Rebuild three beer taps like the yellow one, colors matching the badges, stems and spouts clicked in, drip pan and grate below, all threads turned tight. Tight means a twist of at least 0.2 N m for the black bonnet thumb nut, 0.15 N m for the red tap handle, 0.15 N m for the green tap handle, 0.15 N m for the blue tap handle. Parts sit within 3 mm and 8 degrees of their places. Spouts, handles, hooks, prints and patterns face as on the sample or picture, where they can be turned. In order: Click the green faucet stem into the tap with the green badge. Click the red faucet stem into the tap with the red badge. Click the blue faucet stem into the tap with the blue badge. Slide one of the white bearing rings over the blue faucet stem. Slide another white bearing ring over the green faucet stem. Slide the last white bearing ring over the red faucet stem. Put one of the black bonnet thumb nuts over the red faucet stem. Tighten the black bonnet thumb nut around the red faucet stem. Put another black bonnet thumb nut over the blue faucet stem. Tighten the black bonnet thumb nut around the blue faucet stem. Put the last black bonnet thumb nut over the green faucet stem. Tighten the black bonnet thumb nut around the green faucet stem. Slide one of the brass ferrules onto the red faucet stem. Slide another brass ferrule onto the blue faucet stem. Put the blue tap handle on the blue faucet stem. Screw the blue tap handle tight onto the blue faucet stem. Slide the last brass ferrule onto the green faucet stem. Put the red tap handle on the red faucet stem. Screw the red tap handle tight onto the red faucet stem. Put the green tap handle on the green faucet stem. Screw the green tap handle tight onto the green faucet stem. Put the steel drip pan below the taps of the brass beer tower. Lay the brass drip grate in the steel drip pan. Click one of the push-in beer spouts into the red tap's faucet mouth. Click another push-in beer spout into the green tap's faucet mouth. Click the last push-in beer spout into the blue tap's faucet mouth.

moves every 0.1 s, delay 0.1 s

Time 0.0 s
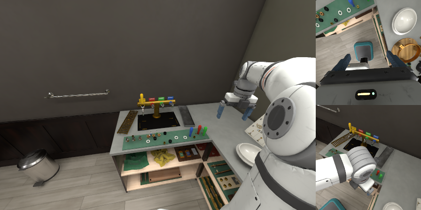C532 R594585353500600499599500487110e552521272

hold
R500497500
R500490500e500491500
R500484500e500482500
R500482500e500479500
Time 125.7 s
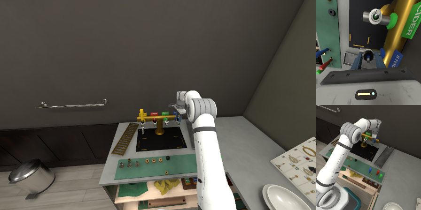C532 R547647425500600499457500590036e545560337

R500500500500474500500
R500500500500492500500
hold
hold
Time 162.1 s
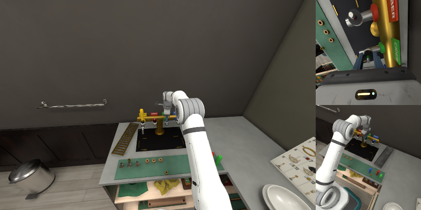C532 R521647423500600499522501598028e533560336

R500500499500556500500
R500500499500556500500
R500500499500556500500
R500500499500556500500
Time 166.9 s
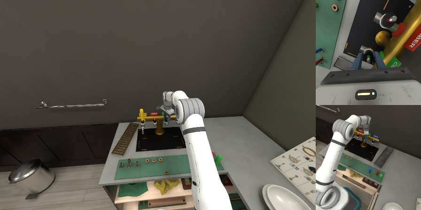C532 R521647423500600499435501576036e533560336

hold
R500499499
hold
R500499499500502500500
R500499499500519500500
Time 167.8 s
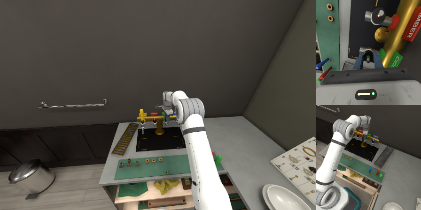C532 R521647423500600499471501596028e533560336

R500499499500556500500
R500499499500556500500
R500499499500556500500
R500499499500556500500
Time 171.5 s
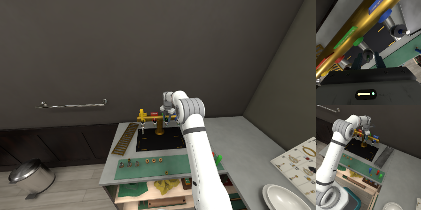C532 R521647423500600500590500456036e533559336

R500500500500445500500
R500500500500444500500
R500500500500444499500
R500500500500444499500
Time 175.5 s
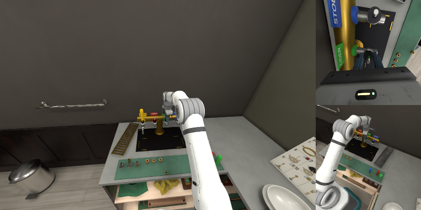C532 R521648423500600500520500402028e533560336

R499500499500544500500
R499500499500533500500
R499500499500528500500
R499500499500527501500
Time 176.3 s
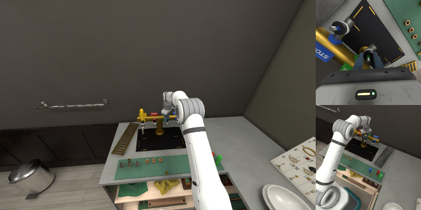C532 R521648423500600499446500416028e533560336

R500500499500503500512
hold
hold
hold
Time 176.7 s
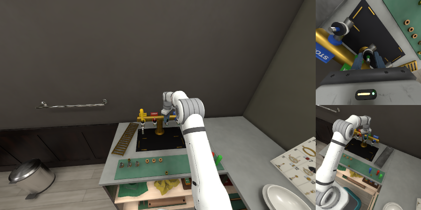C532 R521648423500600499444500417040e533560336

hold
hold
R500492500
R500483499
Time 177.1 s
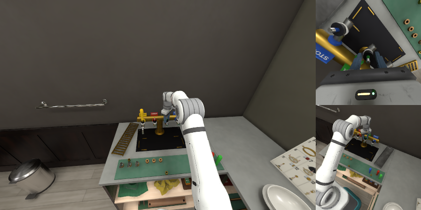C532 R521647423500600499444500417040e533560336

R498467498500498500500
R493459495500494500492
R479475483500483500500
R464500472500472500500
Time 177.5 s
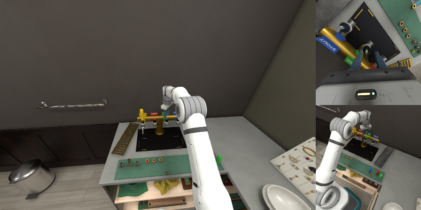C532 R519634421500600500449500414035e532556333

R457520467500466500500
R457530467500465500500
R458534467499466500500
R458534467499466500500
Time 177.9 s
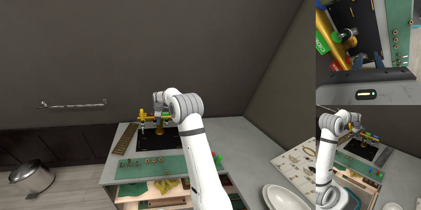C532 R502643408501600500496500400032e525550325

R458534467500466501500
R458534467500467501500
R458534468500467500500
R458534468500466500500
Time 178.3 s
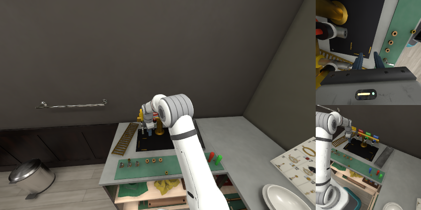C532 R483658394500600500545499411032e516549322

R458534467500466500500
R458533467500467501500
R458534467500467501500
R459534468500467500500
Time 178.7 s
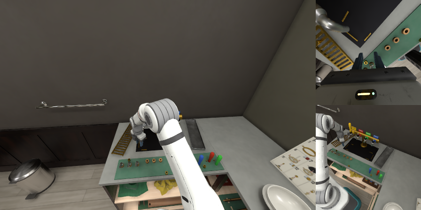C532 R463675378500600500586500448032e501555320

R461531470500469500500
R466527473499472500500
R475520480499480500500
R484513488500488501500
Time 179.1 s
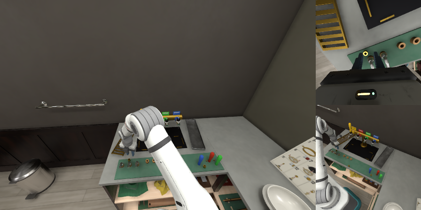C532 R449686367501600499599499486032e491561318

R493505495500494501500
R499501498
hold
hold
R500505501
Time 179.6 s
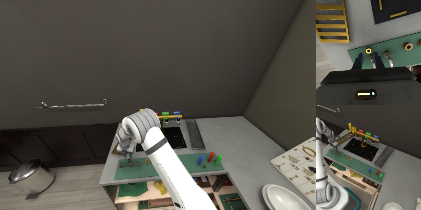C532 R447688365500600499600500492032e489562317

R500511501
R501518500
R501520500
R501518500
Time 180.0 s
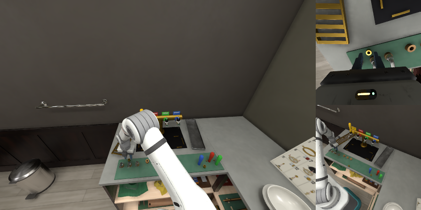C532 R448693365500600499600500491032e487566320

R500514500
R500508500
hold
hold
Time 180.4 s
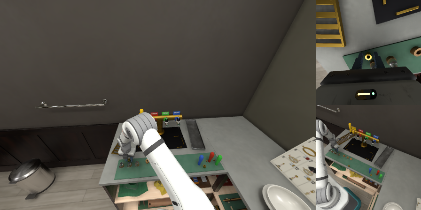C532 R448698366500600499600500491032e486569321

R500499499500500500468
hold
hold
hold
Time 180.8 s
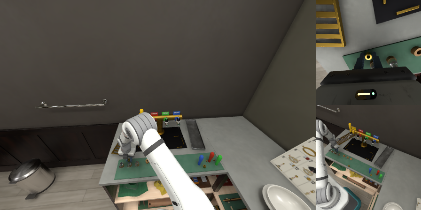C532 R448698365500600499600500491018e486569321

hold
hold
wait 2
R500492500
R500483501
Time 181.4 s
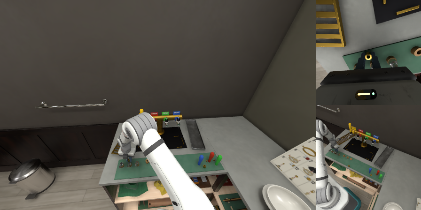C532 R448698365500600499600500491018e486569321

R501468501
R503456502
R505446506
R509442510
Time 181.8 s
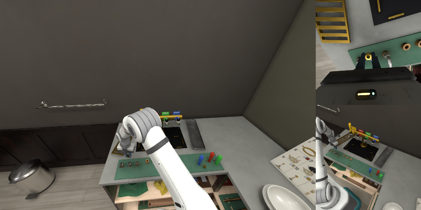C532 R448683366500600499600500491018e490561317

R513441515
R517443520
R522448525
R525453529
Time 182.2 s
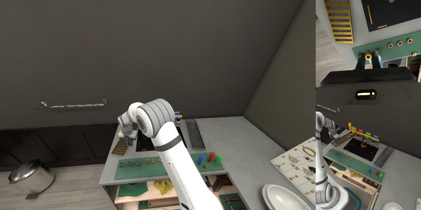C532 R454658373500600499600500491018e500549312

R529458533
R532461536
R535467539
R536471541
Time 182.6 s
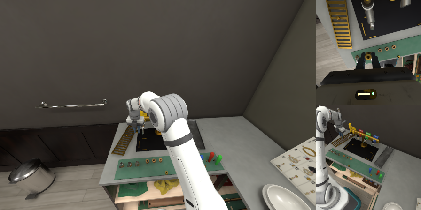C532 R469639390500600499600500491018e511546315

R537474542
R537475543
R538476543
R537481542
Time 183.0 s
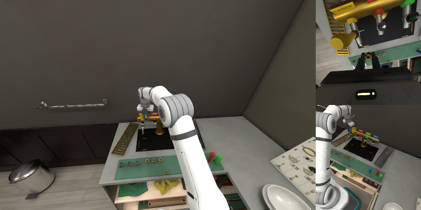C532 R483629406500600499600500491018e516549322

R533497536
R526514529
R514520517
R505517506
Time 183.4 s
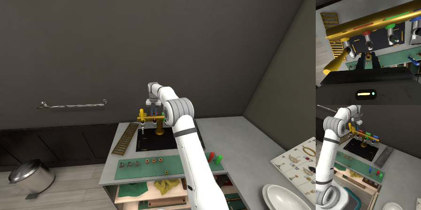C532 R496630420500600499600500491018e521558332

R500509500
hold
hold
hold
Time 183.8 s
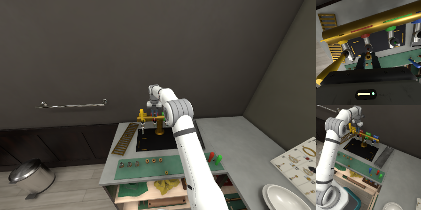C532 R496634421500600499600500491018e521560333

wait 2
R501505500
R501510500
R500512500
R500512500
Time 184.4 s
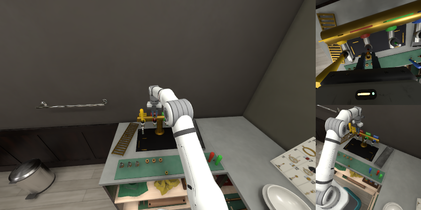C532 R496636421500600499600500491018e521560334

R500514500
R500517500
R500515499
R500510499
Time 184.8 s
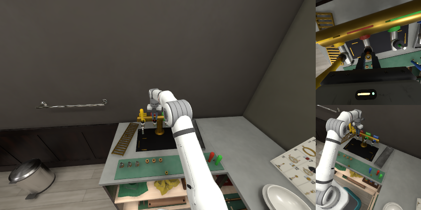C532 R496643421500600499600500491018e521562335

R500504500
hold
hold
R500501500500500500512
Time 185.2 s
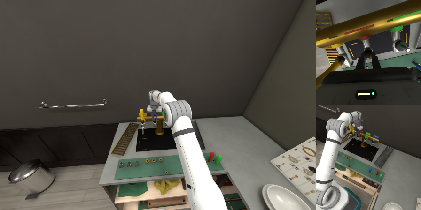C532 R496644421500600499600500491018e521562335

hold
hold
hold
hold
hold
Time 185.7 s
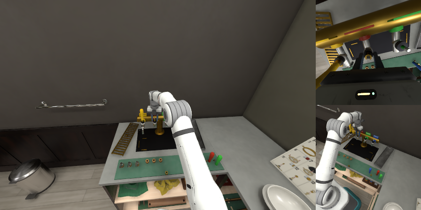C532 R496645421500600499600500491030e521562335

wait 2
R500493499
R500485498
R503480490
R506482480500499500503
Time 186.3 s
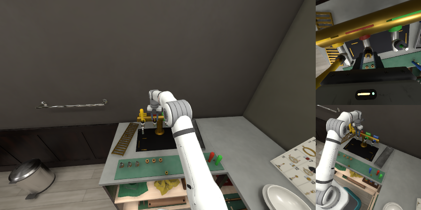C532 R496642420500600499600500491030e521561334

R509500466500498500500
R512521456500498500500
R513532452500498500500
R514533452500498500500
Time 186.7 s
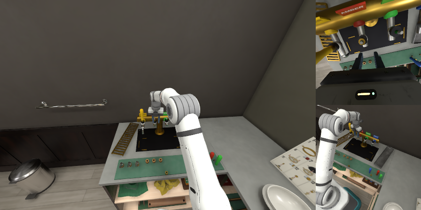C532 R501644405500600499600500494033e524547322

R514534451499498500500
R513534450499498500500
R513534451500498500500
R514533451500498500500
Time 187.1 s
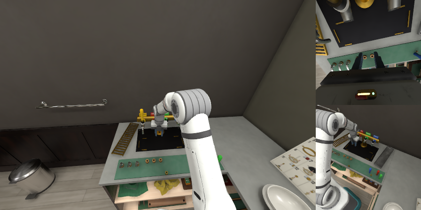C532 R505657387500600499600500496033e526542316

R514533451500498500500
R514534451500498500500
R513534452499497499500
R513533452
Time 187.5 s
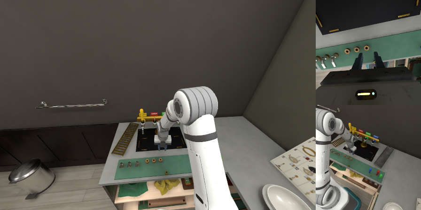C532 R511671366500600500600500499033e527538312

R512531456500498500500
R511526461
R508519472500499500500
R505512482
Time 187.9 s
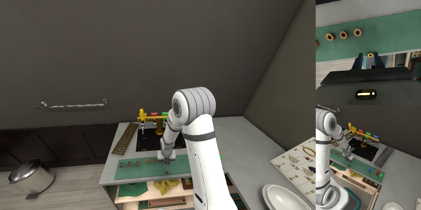C532 R517686345500600500600500503033e526540315

R502506491
hold
hold
hold
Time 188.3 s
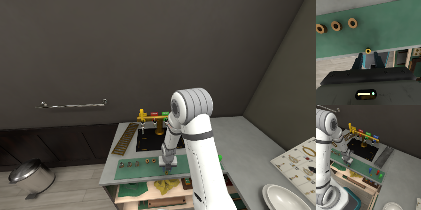C532 R518688342500600500600500503033e526541315

R500505500
R500511500500499500500
R499517500
R499520500
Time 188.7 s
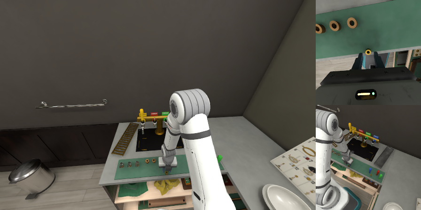C532 R518692342500600499600500504033e524544319

R500518500
R500514500
R500507500
hold
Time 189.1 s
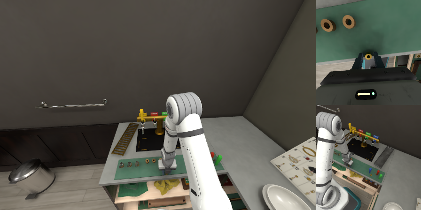C532 R518698342500600499600500504033e523548323

hold
R500500500500500500467
R500500500
hold
hold
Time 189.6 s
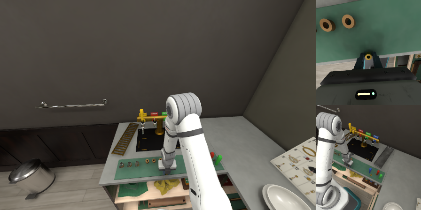C532 R518698342500600499600500504020e523549324

hold
hold
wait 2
R500493500
R501484502
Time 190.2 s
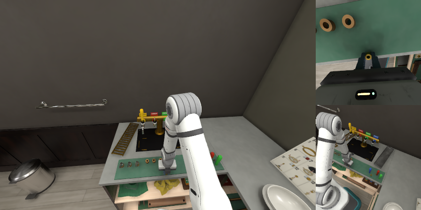C532 R518698342500600499600500504018e523549324

R503473508
R506464517
R511461530
R515463541
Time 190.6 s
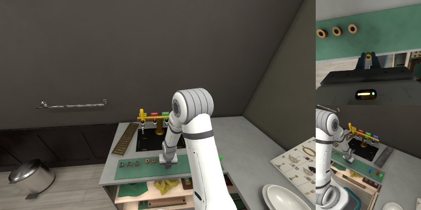C532 R519686347500600500600500504018e527541316

R517466547500499500500
R517466548
R516466546500499500500
R516465546
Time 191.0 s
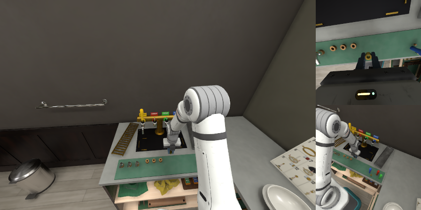C532 R527669369500600499600500505018e535537313

R516466547500499499500
R517466547
R516466547500499500500
R517466546
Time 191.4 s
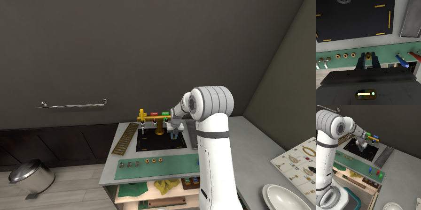C532 R533656387500600499600500506018e538539315

R517466546501499500500
R516466547
R516466547
R516467546500499500500
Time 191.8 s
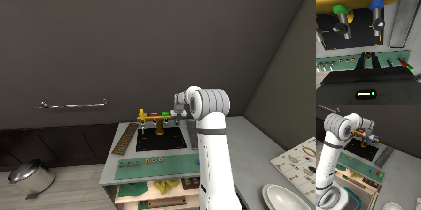C532 R540641407500600499600500507018e542544322

R515473543
R513481538
R508496524
R503508510
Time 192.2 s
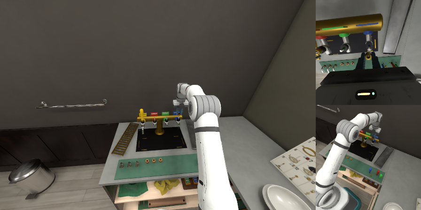C532 R546631424500600499600500508018e544554332

R501508502
hold
hold
hold
R499505500
